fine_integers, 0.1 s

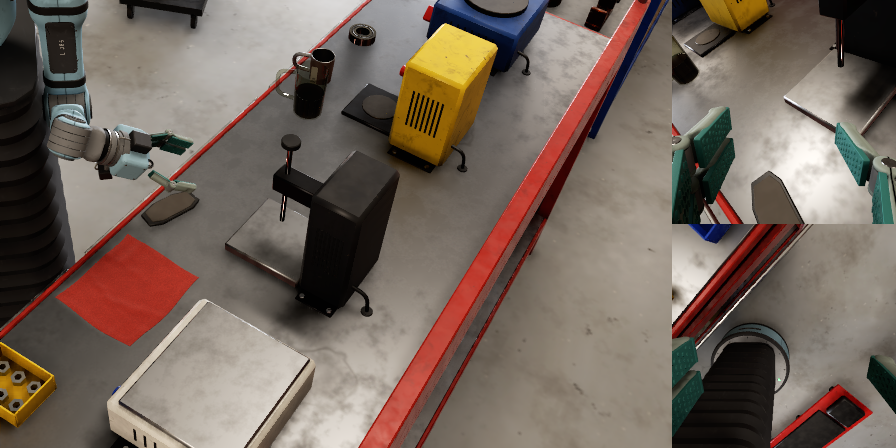R 552 -212 227, 0 0 -100, 0 -100 0, 120. L 252 400 170, -13 85 -52, 97 0 -24, 80. Camera 1367 249 1259, -63 27 -73, 26 96 13
55173,-21222,22654,31413,-9,-10,11996,25242,39978,17010,-16509,-14345,-6658,8004

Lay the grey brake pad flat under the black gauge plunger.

55179,-21174,22656,31418,-8,-4,11999,24043,37851,12595,-16682,-15628,-6092,8005
